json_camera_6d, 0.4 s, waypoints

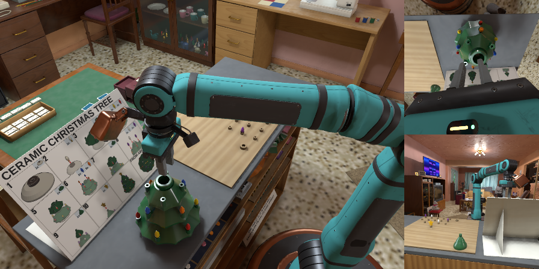R -90 78 777, 1 74 67, -36 63 -69, 28. Camera 812, -1 -74 -67
{"arm": {"position": [-0.090, 0.078, 0.777], "rotation": [0.932, 0.239, -0.271, -0.361, 0.630, -0.688], "gripper": 0.028}}

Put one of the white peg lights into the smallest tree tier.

{"arm": {"position": [-0.022, 0.017, 0.898], "rotation": [0.869, 0.330, -0.370, -0.495, 0.586, -0.641], "gripper": 0.022}}
